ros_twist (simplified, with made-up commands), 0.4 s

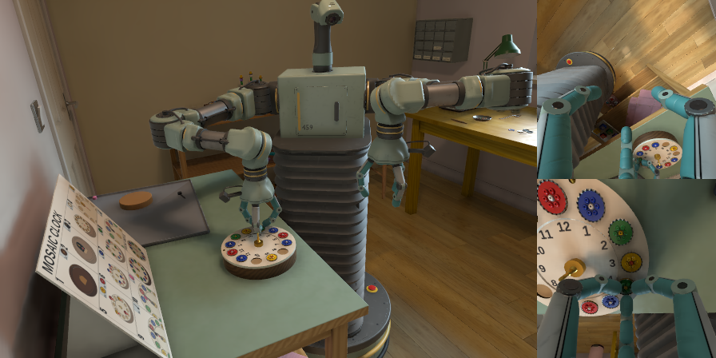R 438 -137 844, 0 0 -100, -100 -9 0, 16, tips 0 -16 132, 14 8 132, -13 8 133. L 410 189 947, 0 0 -100, 90 44 0, 80, tips 0 48 147, 42 -24 147, -41 -24 146. Base. Camera 1308 112 1368, -89 -22 -39, -21 97 -6

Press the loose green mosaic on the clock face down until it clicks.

right_twist: {linear: {x: 0.000, y: 0.000, z: 0.000}, angular: {x: 0.00, y: 0.00, z: 0.00}}
right_gripper: {position: 0.005}
right_thumb: {thumb_x: 0.000, thumb_y: 0.005, thumb_z: 0.001}
right_index: {index_x: -0.010, index_y: -0.005, index_z: -0.001}
right_middle: {middle_x: 0.006, middle_y: -0.005, middle_z: -0.002}
left_twist: {linear: {x: 0.000, y: 0.000, z: 0.000}, angular: {x: 0.00, y: 0.00, z: 0.00}}
left_gripper: {position: 0.080}
left_thumb: {thumb_x: 0.000, thumb_y: 0.000, thumb_z: 0.000}
left_index: {index_x: 0.000, index_y: 0.000, index_z: 0.000}
left_middle: {middle_x: 0.000, middle_y: 0.000, middle_z: 0.000}
cmd_vel: {linear: {x: 0.000, y: 0.000}, angular: {z: 0.000}}
